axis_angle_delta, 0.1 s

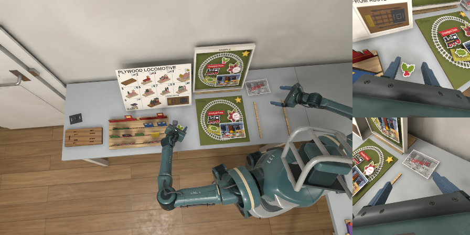R 440 -263 121, 59 40 -70, 57 -82 1, 107. L 475 335 51, 47 -53 -71, -75 -66 0, 55. Base. Camera 142 474 1398, 28 -9 -96, -34 -94 -1

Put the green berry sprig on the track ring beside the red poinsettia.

right position: 0.0 -0.1 0.0; rotation: -0.69 0.54 -0.47 0.6
left position: 0.0 0.0 0.0
base: 0.0 0.0 0.0
